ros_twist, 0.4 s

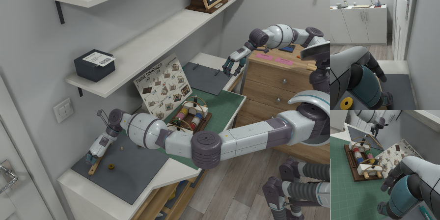R 625 -2 213, 7 16 -98, 41 89 18, 28, tips 21 34 153, 30 82 155, 6 82 154. L 772 916 54, 40 27 -88, 54 -84 -1, 16, tips 21 -33 153, 23 -83 155, 8 -54 93. Base. Camera -92 1229 1034, 57 -53 -63, -69 -73 -1

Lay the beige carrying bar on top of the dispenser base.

right_twist: {linear: {x: 0.000, y: 0.000, z: 0.000}, angular: {x: 0.00, y: 0.00, z: 0.00}}
right_gripper: {position: 0.028}
right_thumb: {thumb_x: 0.000, thumb_y: 0.000, thumb_z: 0.000}
right_index: {index_x: 0.000, index_y: 0.000, index_z: 0.000}
right_middle: {middle_x: 0.000, middle_y: 0.000, middle_z: 0.000}
left_twist: {linear: {x: 0.009, y: -0.023, z: 0.011}, angular: {x: 0.03, y: 0.17, z: -0.47}}
left_gripper: {position: 0.016}
left_thumb: {thumb_x: 0.000, thumb_y: 0.000, thumb_z: 0.000}
left_index: {index_x: 0.000, index_y: 0.000, index_z: 0.000}
left_middle: {middle_x: 0.000, middle_y: 0.000, middle_z: 0.000}
cmd_vel: {linear: {x: 0.000, y: 0.000}, angular: {z: 0.000}}
